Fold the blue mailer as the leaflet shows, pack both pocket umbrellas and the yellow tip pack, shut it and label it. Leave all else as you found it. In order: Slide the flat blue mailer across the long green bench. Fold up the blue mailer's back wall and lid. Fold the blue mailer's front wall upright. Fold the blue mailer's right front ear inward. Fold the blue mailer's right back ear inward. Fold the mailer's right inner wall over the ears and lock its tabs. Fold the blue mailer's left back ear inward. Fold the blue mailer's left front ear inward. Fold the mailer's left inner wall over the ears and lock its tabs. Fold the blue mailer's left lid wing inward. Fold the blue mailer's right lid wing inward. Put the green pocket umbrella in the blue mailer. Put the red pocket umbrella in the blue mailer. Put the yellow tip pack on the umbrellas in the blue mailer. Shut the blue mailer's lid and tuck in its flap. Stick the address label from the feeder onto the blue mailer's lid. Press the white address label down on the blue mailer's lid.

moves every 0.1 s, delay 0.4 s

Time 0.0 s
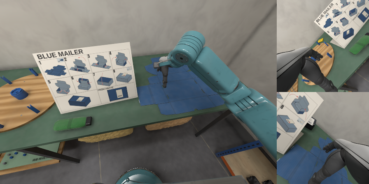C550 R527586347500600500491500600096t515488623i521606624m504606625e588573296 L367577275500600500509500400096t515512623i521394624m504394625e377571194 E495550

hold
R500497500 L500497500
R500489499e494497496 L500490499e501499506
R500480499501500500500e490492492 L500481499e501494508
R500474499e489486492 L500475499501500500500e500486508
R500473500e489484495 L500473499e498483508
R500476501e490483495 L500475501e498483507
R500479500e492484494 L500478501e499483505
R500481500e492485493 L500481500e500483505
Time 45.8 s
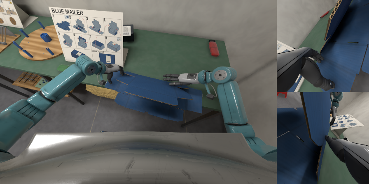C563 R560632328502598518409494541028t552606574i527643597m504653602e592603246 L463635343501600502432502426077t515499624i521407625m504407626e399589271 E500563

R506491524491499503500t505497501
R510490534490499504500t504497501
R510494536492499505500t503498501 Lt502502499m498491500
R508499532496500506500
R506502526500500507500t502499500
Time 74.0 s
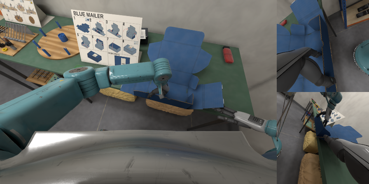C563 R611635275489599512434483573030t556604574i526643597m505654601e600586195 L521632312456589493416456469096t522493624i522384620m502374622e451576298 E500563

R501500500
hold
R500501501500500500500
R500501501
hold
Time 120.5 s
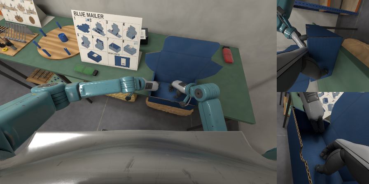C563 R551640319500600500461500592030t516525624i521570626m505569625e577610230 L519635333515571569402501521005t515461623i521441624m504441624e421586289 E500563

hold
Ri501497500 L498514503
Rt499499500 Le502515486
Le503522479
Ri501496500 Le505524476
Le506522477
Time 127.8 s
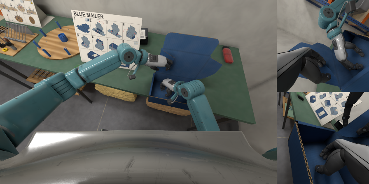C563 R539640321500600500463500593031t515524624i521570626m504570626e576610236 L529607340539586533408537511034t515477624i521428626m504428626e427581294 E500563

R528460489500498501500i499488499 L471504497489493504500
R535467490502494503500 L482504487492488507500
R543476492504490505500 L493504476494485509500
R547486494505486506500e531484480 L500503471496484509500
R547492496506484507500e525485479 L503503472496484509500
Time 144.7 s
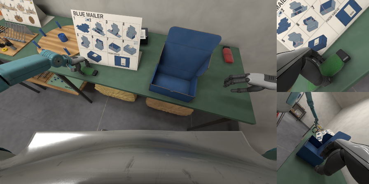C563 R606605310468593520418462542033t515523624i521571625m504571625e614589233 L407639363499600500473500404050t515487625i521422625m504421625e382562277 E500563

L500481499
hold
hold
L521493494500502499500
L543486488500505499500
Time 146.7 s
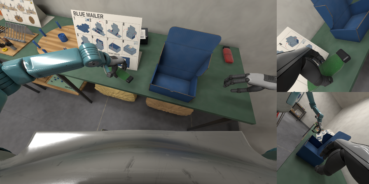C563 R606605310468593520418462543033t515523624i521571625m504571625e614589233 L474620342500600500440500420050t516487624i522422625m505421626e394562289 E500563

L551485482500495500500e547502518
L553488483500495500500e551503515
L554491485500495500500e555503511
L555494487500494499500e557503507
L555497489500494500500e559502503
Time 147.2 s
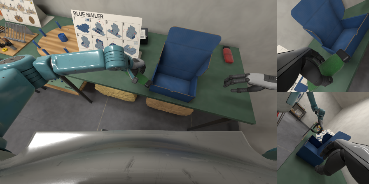C563 R606605310468593520418462542033t515523624i521571625m504571625e614589233 L500612331499600500441500420050t516487624i522422625m505421626e411565298 E500563

L556500493501494500500e560501498
L555502499501494500500e559499492
L550508510500493499500e555498488
L542513520500492499500e548497486
L525510517e530498491
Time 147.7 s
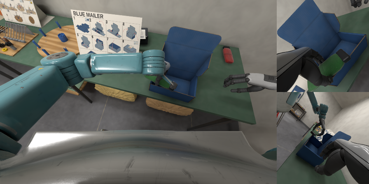C563 R606605310468593520418462543033t515523624i521571625m504571625e614589232 L532609324499600500450500413050t516487624i522422625m505421626e446566303 E500563

L508504507501498499500
L499500502
hold
hold
L504513510
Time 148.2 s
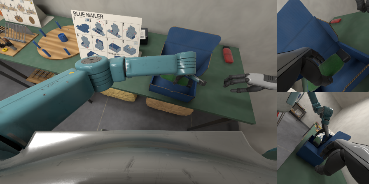C563 R606606310468593520418462543033t515523624i521571625m504571625e613589232 L549614329499600500459499409050t516487624i522422625m505421626e466565298 E500563

L506526518
L504535515
L502537507
L501537502
L500533501
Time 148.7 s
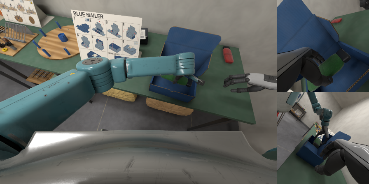C563 R606605310468593520418462542033t515523624i521571625m504571625e614589233 L550617332500600500459500409050t516487624i522422625m505421626e467566298 E500563

L500525500
L500517500
L500508500
L500502500
hold
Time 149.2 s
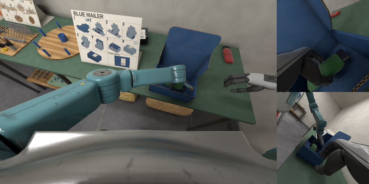C563 R606605310468593520418462543033t515523624i521571625m504571625e614589233 L551635335500600500459500409050t516487624i522422625m505421626e471572292 E500563

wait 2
Lt501487499i499509499m500505499
Lt501500500i500501500m500501500
Lt500501500i500499500m500499500
Lt500501500i500498500m500498500
Lt500501500i500498500m500497500
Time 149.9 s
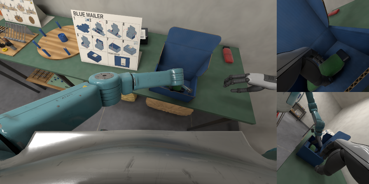C563 R606605310468593520418462542033t515523624i521571625m504571625e614589233 L551638335500600500459500409050t516487624i522422625m505421626e473574290 E500563

Lt500502500i500497500m500497500
Lt499507500i500491500m500492500
Lt499507500i500491500m500492500
Lt499505500
Lt500501500
L500496500
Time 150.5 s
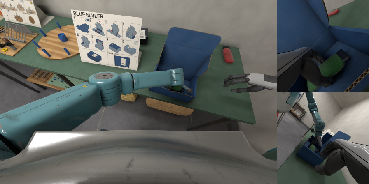C563 R606605310468593520418462542033t515523624i521571625m504571625e614589233 L551638335500600500459500409058t516491625i522418626m504417626e473574290 E500563

L500489500e498493506
L500480500
L500472500
L499466500
L499463498
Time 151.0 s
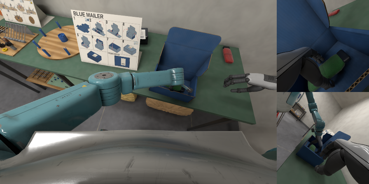C563 R606605310468593520418462542033t515523624i521571625m504571625e614589233 L551636335500600501459500409071t515496625i522411626m504410626e472573291 E500563

L497462493
L494465485500500501500e490488511
L494474483e491491509
hold
hold
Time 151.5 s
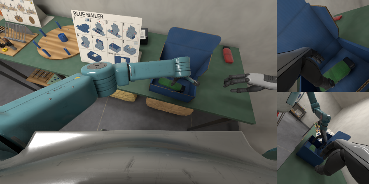C563 R606606310468592520418462542033t515523624i521571625m504571625e614589233 L550619334500600501459501409071t515496625i522410626m504410626e468567296 E500563

L500500500
hold
L497500498
L479501492500503500500
L459501486499505500500
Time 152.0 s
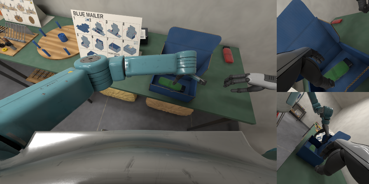C563 R606605310468593520418462542033t515523624i521571625m504571625e614589232 L549612330499600501459500409071t515496625i522410626m504410626e465565299 E500563

L448501485499506499500e442508510
L446501486499507499500e440504507
L445501487499507500500
L445502489499506500500
L444502491499506500500
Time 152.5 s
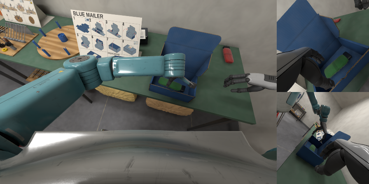C563 R606605310468592520418462542033t515523624i521571625m504571625e614589232 L538612326500600500455500411071t515496625i522410626m504410626e456567301 E500563

L444502492499506500500e440495489
L445502493499506500500e441491485
L445502493499506500500e442489480
L445502493499506500500e443488474
L444502492499506500500e445485469
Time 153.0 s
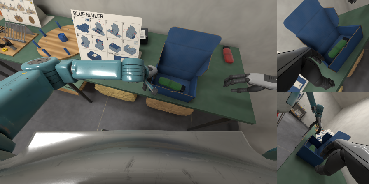C563 R606605310468592520418462542033t515523624i521571625m504571625e614589233 L509613320501600500445501416071t515496625i522410626m504410626e425569301 E500563

L445502491499506500500e447482464
L445503490499506500500e451480460
L446503489499506500500e456478456
L447503488499505500500e461477454
L447503484499506500500e466475451
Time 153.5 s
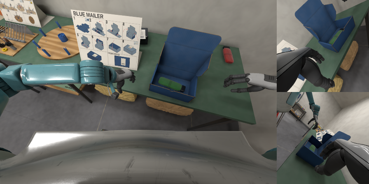C563 R606605310468592520418462542033t515523624i521571625m504571625e614589233 L480614315502600499436500423071t515496625i522410626m504410626e394563288 E500563

L448503481499506500500
L450502478499506500500
L452503475499506500500
L455503469499507499500
L460503468500507499500
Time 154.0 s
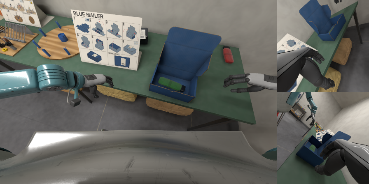C563 R606605310468592520418462543033t515523624i521571625m504571625e614589232 L452615308502600498428500430071t515496625i522410626m504410626e371552265 E500563

L475502479
L491501492
hold
hold
hold
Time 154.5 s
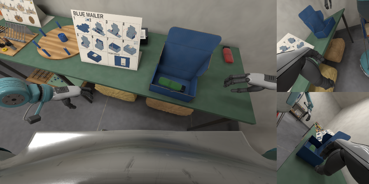C563 R606605310468592520418462542033t515523624i521571625m504571625e614589233 L430616294503600498421501438071t515496625i522410626m504410626e363539237 E500563

B501497502
B504489506
B508478512
B512467519
B516457524
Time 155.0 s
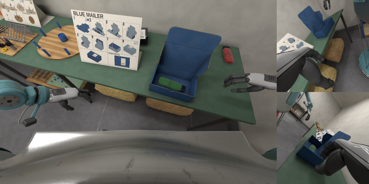C563 R607605310468593520418462542033t515523624i521571625m504571625e614589233 L429616293503600497421501439071t515496625i522410626m504410626e363537234 E500563

B519449528
B522444532
B523441534
B523441534
B522442533
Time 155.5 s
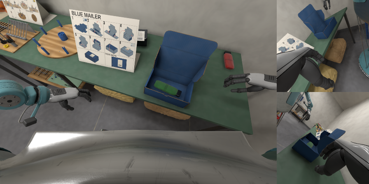C563 R607605310468593520418462543033t515523624i521571625m504571625e614589233 L429616293503600497421501439071t515496625i522410626m504410626e363537234 E500563

B521446531
B519452528
B515460523
B511470517
B507481511
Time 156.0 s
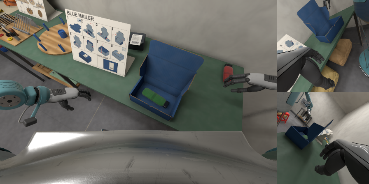C563 R606605310468593520418462542033t515523624i521571625m504571625e611589230 L429616293503600497421501439071t515496625i522410626m504410626e360537234 E500563

B503492505
hold
hold
hold
hold
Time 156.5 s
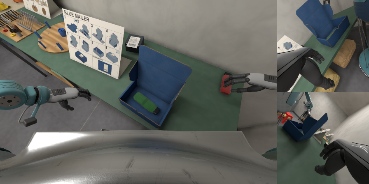C563 R606605310468592520418462542033t515523624i521571625m504571625e613588232 L428616293503600497421500439071t515496625i522410626m504410626e362537234 E500563

hold
hold
R514508513500500495500t500498500i500502500m500502500
R528516527501501490500t500492500i500508500m500508500
R535520534502501486500t500487500i500513500m500513500
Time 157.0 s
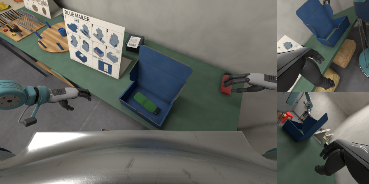C563 R606605310468593520418462542033t515523624i521571625m504571625e614589232 L429616293503600497421501439071t515496625i522410626m504410626e363537234 E500563

R535521532502502484500t500483500i500517500m500517500
R536521531502502482500t500482500i500518500m500518500
R537521530502502482500t500484500i500515500m500515500
R538521529502502482500
R535521526502502483500
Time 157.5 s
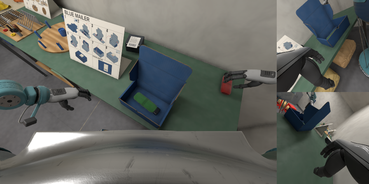C563 R618612320482596522414474543051t515514624i521580626m504580625e617585240 L429616293503600497421501439071t515496625i522410626m504410626e363537234 E500563

R523513516501501489500m500502500
hold
R502500501
hold
R500500501500500499500
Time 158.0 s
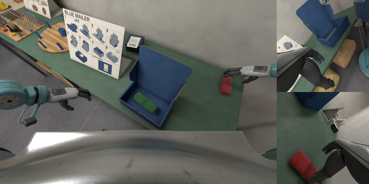C563 R637623335510596525411498545088t515495624i521598626m504598625e619578255 L429616293503600497421501439071t515496625i522410626m504410626e363537234 E500563

hold
hold
hold
hold
R499500499
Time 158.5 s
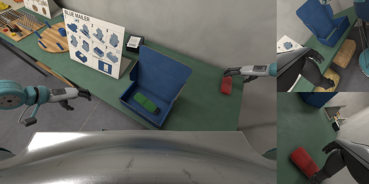C563 R638623336513596525411500545088t515495625i521598626m504599625e619577257 L429616293503600497421501439071t515496625i522410626m504410626e363537234 E500563

hold
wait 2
R505511501500501500500
R509523502
R507527502
R503525502
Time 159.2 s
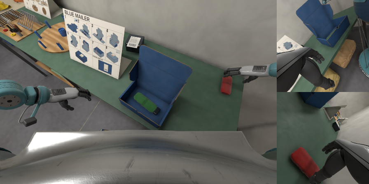C563 R638623335513596525411500545088t515495625i521598626m504599625e619577256 L429616293503600497421501439071t515496625i522410626m504410626e363537234 E500563

R501524502
R501522502
R501514502
hold
R500500500
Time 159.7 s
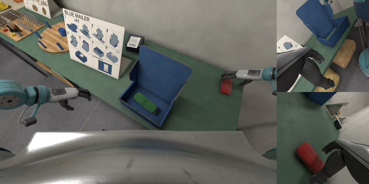C563 R640633336513596525411500546088t515495625i521598626m504599625e617578260 L429616293503600497421501439071t515496625i522410626m504410626e363537234 E500563

hold
hold
Rt500505500i500495500m500494500
Rt500511500i500490500m500489500
Rt500511500i500489500m500488500
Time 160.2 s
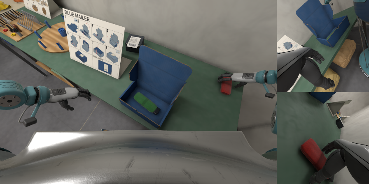C563 R641639337513596525411500546088t515495625i521598626m504599625e615578264 L429616293503600497421501439071t515496625i522410626m504410626e363537234 E500563

Rt500510500i500490500m500488500
Rt500510500i500489500m500488500
Rt500510500i500489500m500488500
Rt500509500i500489500m500501500
Rt500499500i500500499m500500499
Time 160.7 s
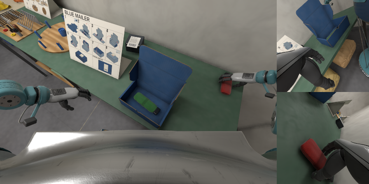C563 R641639337513596525411500546067t515506625i521588626m504588625e615578264 L429616293503600497421501439071t515496625i522410626m504410626e363537234 E500563

Rt501508499i500496499m500497499
Rt501518497i499490498m500492498
Rt501524496i499485498m500491499
hold
Rt501524495i500483497m500489498
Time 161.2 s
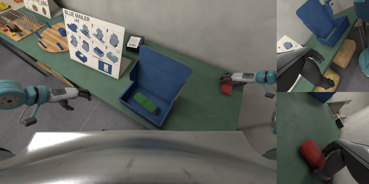C563 R641639337513596525411500546054t515511625i521580626m504581625e615578264 L429616293503600497421501439071t515496625i522410626m504410626e363537234 E500563

hold
R500497500
R500491500t501524496
R500479500
R500466500
R500467500
R500481500
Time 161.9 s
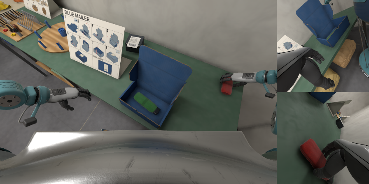C563 R641638337513596525411500546050t515513624i521578625m504578625e615578263 L429616293503600497421501439071t515496625i522410626m504410626e363537234 E500563

hold
hold
B500501500
B497506497
B493514491
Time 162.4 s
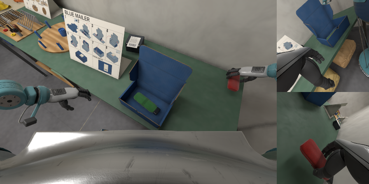C563 R641626337513596524411500546050t515513624i521578625m504578625e618577260 L429616293503600497421501439071t515496625i522410626m504410626e363537234 E500563

B488524485
B483534480
B479542475
B476548470
B474554467
B472557465
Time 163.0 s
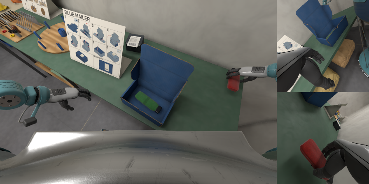C563 R641627337513596524411500546050t515513624i521578625m504578625e617576260 L428616293503600497421500439071t515496625i522410626m504410626e363537234 E500563

B472559464
B472559464
B472557465
B474553468
B477548471
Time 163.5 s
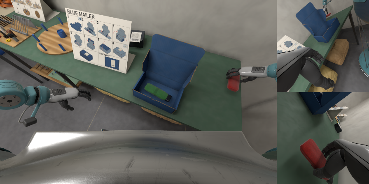C563 R641627337513596525411500546050t515513624i521578625m504578625e618577260 L429616293503600497421501439071t515496625i522410626m504410626e363537234 E500563

B480541475
B484533480
B488523485
B493514491
hold
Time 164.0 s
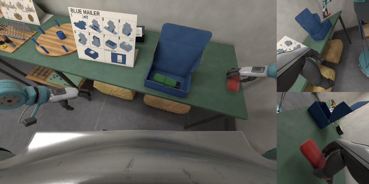C563 R641626337513596525411500546050t515513624i521578625m504578625e618577260 L429616293503600497421501439071t515496625i522410626m504410626e363537234 E500563

hold
hold
hold
hold
hold
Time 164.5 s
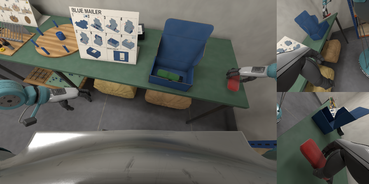C563 R641626337513596525411500546050t515513624i521578625m504578625e618577260 L429616293503600497421501439071t515496625i522410626m504410626e363537234 E500563

hold
R483492502500507500500
R465484504500515500500
R454481500500519500500
R453482496500519500500
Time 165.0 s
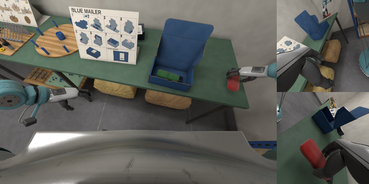C563 R641627337513596525411500546050t515513624i521578625m504578625e618577260 L429616293503600497421501439071t515496625i522410626m504410626e363537234 E500563

R452484492501519501500
R451486490501519501500e486519477
R451488487500519501500e483520482
R450489486500519501500e481519488
R450492486500519500500e479519493
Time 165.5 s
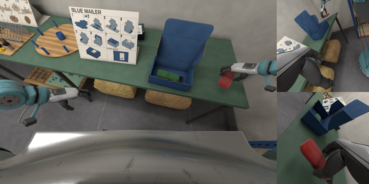C563 R622619336520596520427501568050t515513624i521578625m504578625e616586244 L429616293503600497421501439071t515496625i522410626m504410626e363537234 E500563

R450493488500519500500e476520500
R451494490500520501500
R452495493500520501500
R453497497500519500500
R453498502500519500500
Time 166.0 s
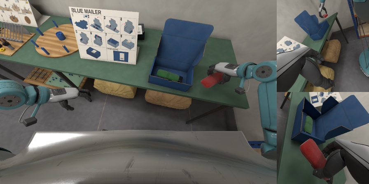C563 R599614330525596513452501588050t515513624i521578625m504578625e608594238 L429616293503600497421501439071t515496625i522410626m504410626e363537234 E500563

R454499509500519500500
R455499516500519500500
R457501524500519500500
R459501532500519500500
R463501539500518500500
